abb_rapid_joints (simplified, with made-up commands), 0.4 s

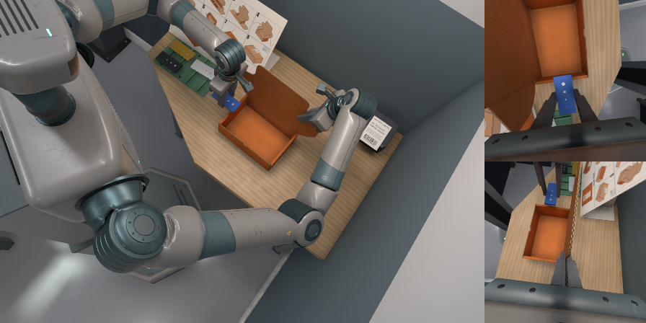R joints 55 18 -46 79 73 -100 -67, 646 -60 1059, -17 38 -91, 92 40 -1, 2. L joints 48 34 -69 119 58 -102 10, 469 137 983, -1 0 -100, -91 -41 0, 43. Torso joints 916. Base. Camera 180 -358 2099, 20 23 -95, 89 -45 8
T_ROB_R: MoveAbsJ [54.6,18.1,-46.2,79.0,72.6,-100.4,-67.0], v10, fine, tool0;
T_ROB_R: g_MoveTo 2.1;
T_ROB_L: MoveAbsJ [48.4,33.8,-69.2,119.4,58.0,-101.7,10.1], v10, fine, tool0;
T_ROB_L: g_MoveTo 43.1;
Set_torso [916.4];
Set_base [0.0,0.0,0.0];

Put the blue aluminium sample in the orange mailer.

T_ROB_R: MoveAbsJ [54.5,18.2,-46.1,79.1,72.7,-100.4,-67.0], v10, fine, tool0;
T_ROB_R: g_MoveTo 0.0;
T_ROB_L: MoveAbsJ [54.6,19.5,-73.5,104.7,58.3,-100.3,10.8], v300, fine, tool0;
T_ROB_L: g_MoveTo 33.3;
